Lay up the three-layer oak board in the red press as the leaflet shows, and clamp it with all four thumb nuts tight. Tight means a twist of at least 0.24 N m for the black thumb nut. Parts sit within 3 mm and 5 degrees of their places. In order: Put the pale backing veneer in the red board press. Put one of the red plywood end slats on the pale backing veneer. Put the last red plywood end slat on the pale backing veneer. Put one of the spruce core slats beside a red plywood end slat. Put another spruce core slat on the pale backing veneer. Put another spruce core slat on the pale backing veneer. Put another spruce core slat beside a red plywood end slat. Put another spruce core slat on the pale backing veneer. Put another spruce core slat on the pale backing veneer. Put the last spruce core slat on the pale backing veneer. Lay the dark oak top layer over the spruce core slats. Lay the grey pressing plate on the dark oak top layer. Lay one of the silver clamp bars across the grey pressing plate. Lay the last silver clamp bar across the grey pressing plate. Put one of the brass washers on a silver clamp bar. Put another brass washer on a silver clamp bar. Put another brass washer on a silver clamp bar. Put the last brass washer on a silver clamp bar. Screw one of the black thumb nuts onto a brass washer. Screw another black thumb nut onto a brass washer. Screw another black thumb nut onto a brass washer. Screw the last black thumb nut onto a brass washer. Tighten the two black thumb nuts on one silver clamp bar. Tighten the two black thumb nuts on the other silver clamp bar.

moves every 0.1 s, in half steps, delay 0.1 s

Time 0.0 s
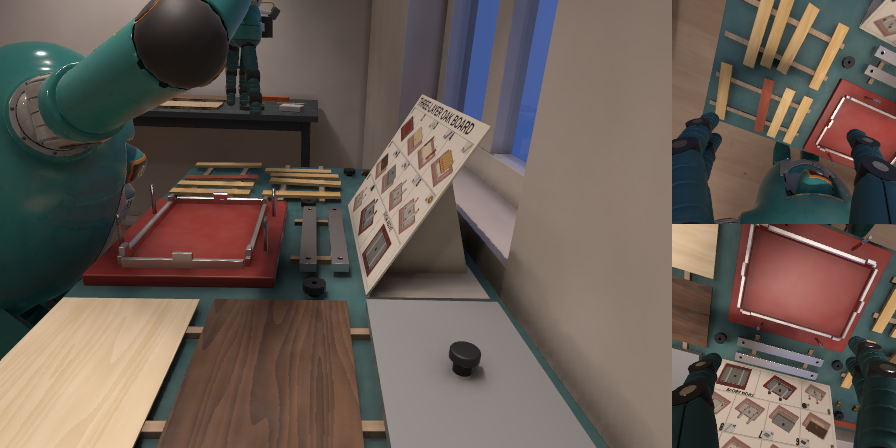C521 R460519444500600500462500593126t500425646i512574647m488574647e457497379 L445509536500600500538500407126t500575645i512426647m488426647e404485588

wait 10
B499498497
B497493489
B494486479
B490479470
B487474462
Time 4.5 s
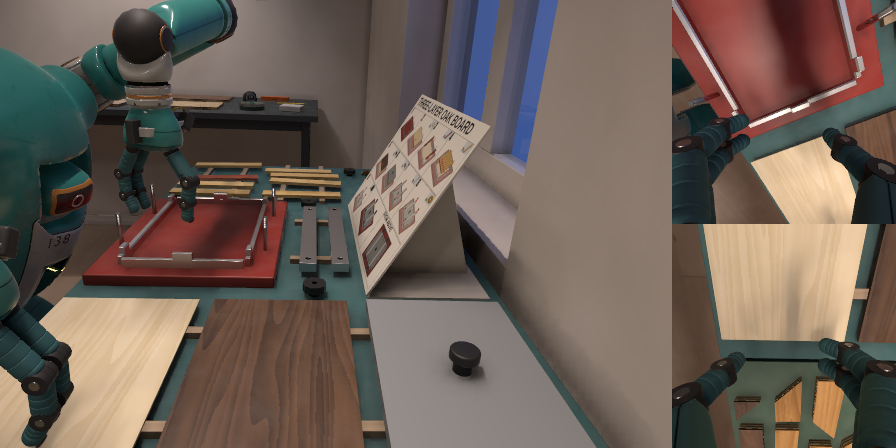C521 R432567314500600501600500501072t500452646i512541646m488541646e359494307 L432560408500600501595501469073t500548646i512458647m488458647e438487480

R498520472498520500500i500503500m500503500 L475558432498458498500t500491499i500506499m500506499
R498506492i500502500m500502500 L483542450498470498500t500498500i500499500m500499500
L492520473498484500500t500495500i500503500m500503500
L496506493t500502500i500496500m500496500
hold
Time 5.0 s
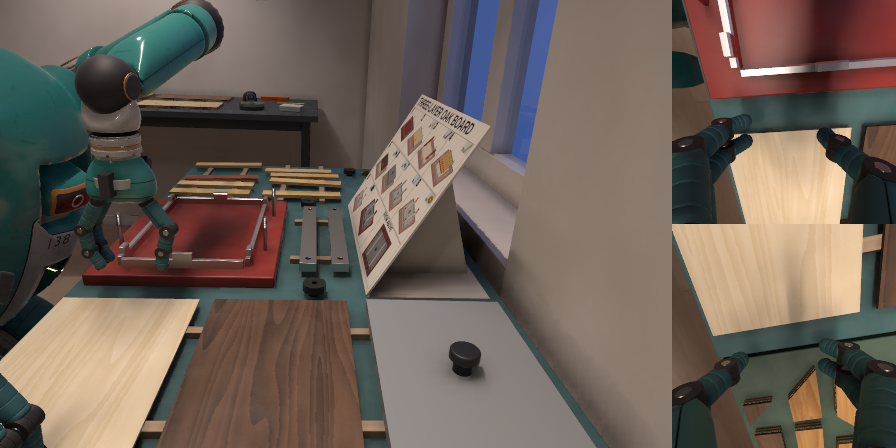C521 R432569310500600500600500492072t500454646i512544647m488544647e359493307 L428569396500600500600500493066t500542646i512459647m488459647e436491467

hold
hold
Lt500501500
R503510503 L502512500
R504528509500502500500 L504532499
R502540510 L504546499
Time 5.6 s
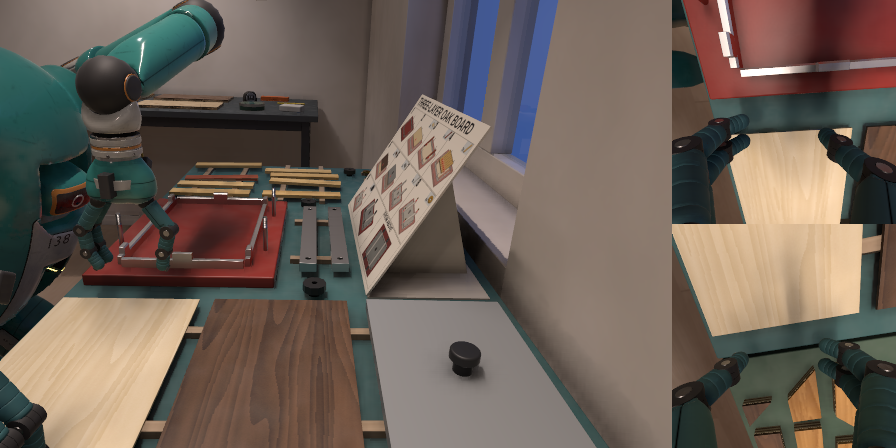C521 R432571311500600500600500492072t500454646i512544647m488544647e360493306 L428571396500600500600500492071t500545646i512457646m488457646e437493467

R502540508 L502548498
R500530508 L501538496
R500518510 L500524492
R501508512 L499512488
R499504515 L501504485
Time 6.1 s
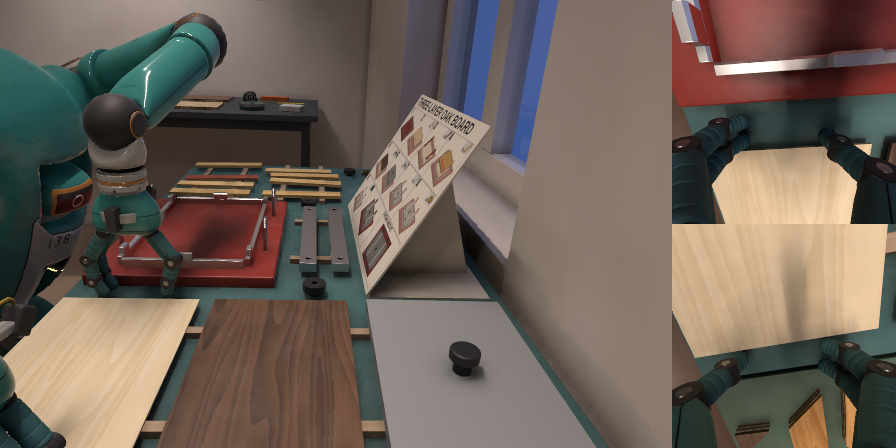C521 R432579313500600500600500491072t500454646i512544647m488544647e363494306 L429581395499600500600501492071t500545646i512457646m488457646e437498464

R499500513502500498500t500501500 L501500487
hold
Rt500500499
hold
Ri500499500
R503496512 L500494490t500502499
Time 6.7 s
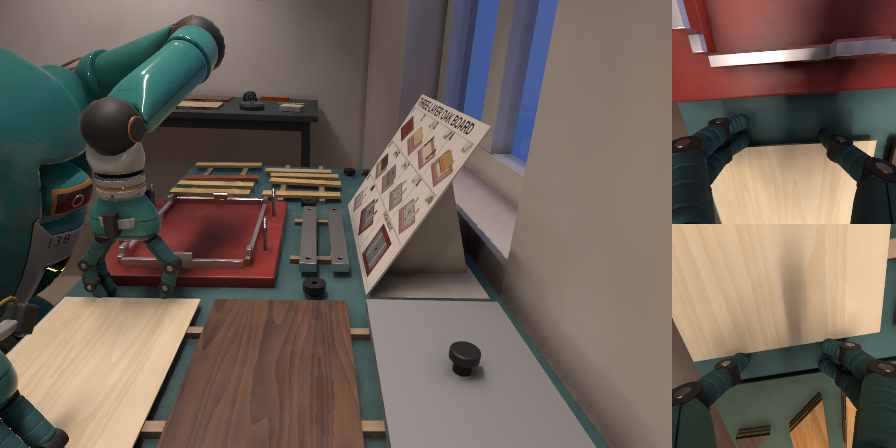C521 R432579314501600499600499491072t500456645i512545647m488544647e362494306 L429582394500600501600500492071t500544646i512457646m488456646e437498463

R501486512 L500484490
R501472514i500498500 L501468494t500502500
R502456520t500499501e490504500 L500450500
R505446542 L501442522
R508446574t500498501 L503444553t500502500m500501500
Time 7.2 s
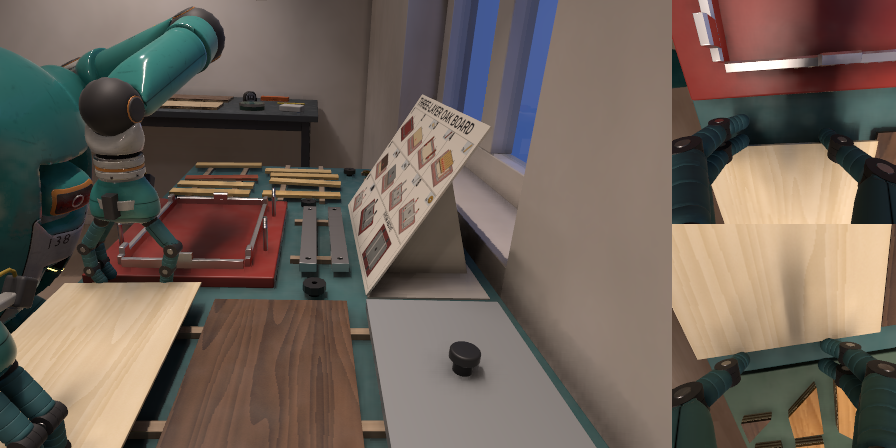C521 R433570317501600499600499492072t500455646i512544647m488544647e360494306 L429573397500600501600500492072t500545645i512457646m488456646e437493468

R508450596i500498500 L506446576
R510452606t500499500 L508448586e503456591
R511458610 L509454588
R510464612504502501500 L507462591498500498500
R510474614i500499500 L508470594
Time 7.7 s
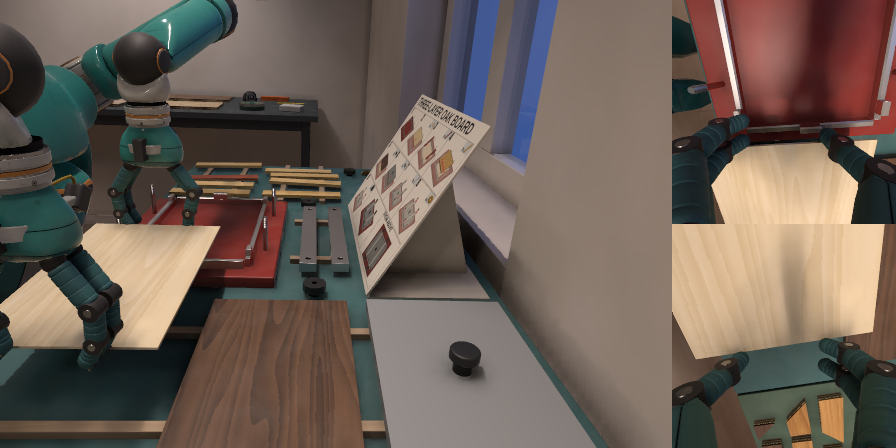C521 R435558342501600498600499492072t500455646i512544647m488544647e370496304 L431561423500600501600500492072t500546645i512457646m488456646e438483494

R511482616 L508478596
R509490619t500500499 L508488596
R509496619 L508494596
R511500618e631530529 L510500596t500500501e470504600
R511506618 L510504596e464508598
